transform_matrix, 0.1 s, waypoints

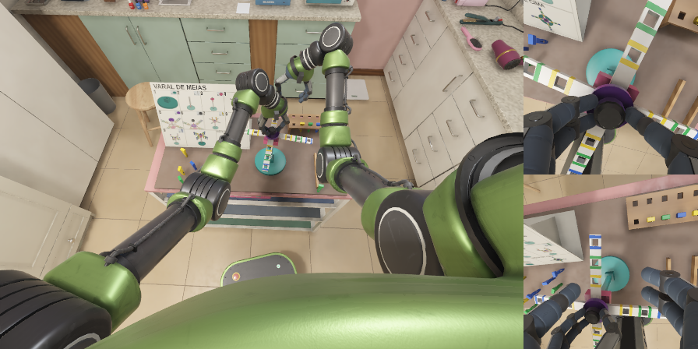R 676 -254 337, 9 13 -99, -29 -95 -15, 65, tips 0 -42 145, 12 41 147, -12 41 147. L 595 -169 261, 0 1 -100, -6 -100 -1, 27, tips 0 23 145, 12 -22 147, -12 -21 147. Base. Camera 97 -16 934, 43 -9 -90, -22 -98 0
right matrix: 0.953 -0.289 0.088 0.676 -0.298 -0.946 0.125 -0.254 0.047 -0.146 -0.988 0.337; gripper: 0.065; thumb: 0.000 -0.042 0.145; index: 0.012 0.041 0.147; middle: -0.012 0.041 0.147
left matrix: 0.998 -0.061 0.000 0.595 -0.061 -0.998 0.006 -0.169 0.000 -0.006 -1.000 0.261; gripper: 0.027; thumb: 0.000 0.023 0.145; index: 0.012 -0.022 0.147; middle: -0.012 -0.021 0.147
base: 0.000 0.000 0.000

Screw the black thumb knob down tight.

right matrix: 0.954 -0.286 0.090 0.675 -0.296 -0.948 0.120 -0.254 0.051 -0.141 -0.989 0.338; gripper: 0.066
left matrix: 0.969 0.249 -0.003 0.594 0.249 -0.968 0.007 -0.169 -0.002 -0.008 -1.000 0.261; gripper: 0.034; thumb: 0.000 0.026 0.145; index: 0.012 -0.026 0.147; middle: -0.012 -0.024 0.147
